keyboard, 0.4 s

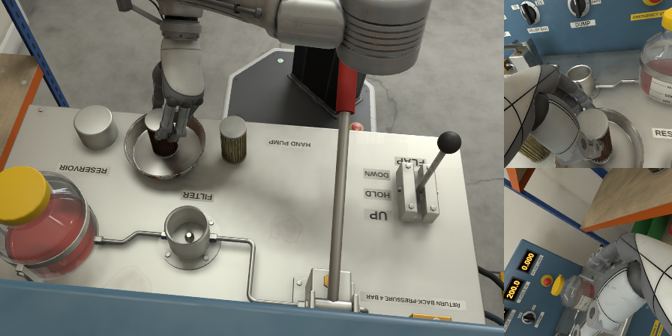R -381 534 747, 53 6 -84, -83 25 -50, 104, tips 9 -10 133, 25 112 135, 7 113 135, -11 113 131. L -150 688 492, -36 92 -16, -37 1 93, 35, tips 14 -24 134, 26 -75 136, 7 -74 135, -11 -47 60. Camera 1612, 1 86 50, 100 -1 0

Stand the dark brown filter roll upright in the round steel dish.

L> f6 w1 x15
